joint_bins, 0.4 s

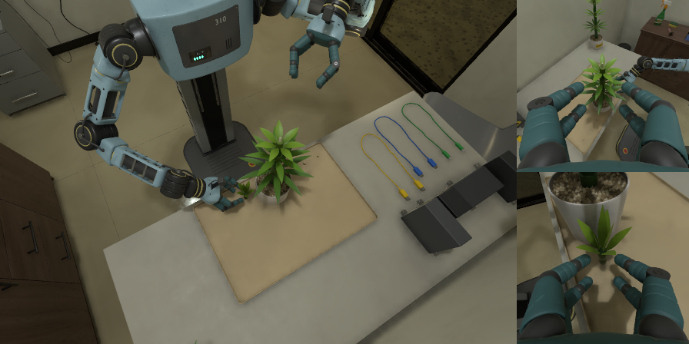R joints 13 46 -30 106 -102 54 -134, 476 -126 44, 29 69 -66, 92 -39 -1, 31, tips 19 -24 131, 19 23 131, -19 23 131, -19 -23 131. L joints 62 54 -21 127 -85 82 -80, 429 117 425, 45 -68 -58, -83 -56 0, 50, tips 19 33 131, 19 -33 131, -19 -33 131, -19 32 131. Torso joints 696. Base. Camera 777 -221 908, -36 22 -91, 50 87 1

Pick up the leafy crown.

132 121 123 123 122 127 130 72 128 128 128 128 128 128 128 128 128 128 128 128 128 128 128 128 128 128 128 115 128 128 128 128 128 128 128 128 128 128 128 128 128 128 128 128
